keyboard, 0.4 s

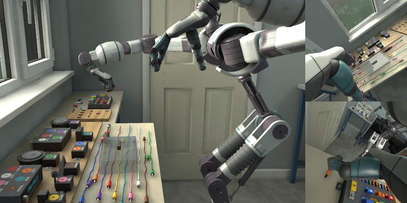R -309 423 1889, 3 100 -1, 99 -3 -14, 0, tips 105 50 99, 27 76 136, 9 54 93. L 85 118 921, 0 100 0, 100 0 -1, 119, tips 22 14 152, 30 -130 154, 6 -130 154. Base. Camera 487, 0 25 97, 100 0 0

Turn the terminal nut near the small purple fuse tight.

R> d2 f17 s2 q11 thumb 7 8 -16
